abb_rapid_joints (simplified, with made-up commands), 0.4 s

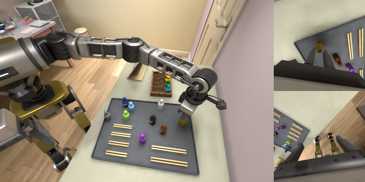R joints 115 11 -90 86 114 -96 76, 403 16 267, 0 0 -100, 0 -100 0, 110. L joints 81 53 -76 47 -98 92 4, 524 501 80, -1 0 -100, 18 -98 0, 26. Torso joints 376. Base. Camera 623 184 560, -54 38 -75, 62 79 -4
T_ROB_R: MoveAbsJ [115.1,10.6,-89.8,85.6,114.4,-96.4,76.4], v10, fine, tool0;
T_ROB_R: g_MoveTo 110.0;
T_ROB_L: MoveAbsJ [81.4,53.2,-76.4,47.5,-98.4,92.0,4.2], v10, fine, tool0;
T_ROB_L: g_MoveTo 25.6;
Set_torso [375.7];
Set_base [0.0,0.0,0.0];

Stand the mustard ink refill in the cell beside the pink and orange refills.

T_ROB_L: MoveAbsJ [79.5,53.0,-76.5,47.3,-98.2,90.0,4.1], v50, fine, tool0;
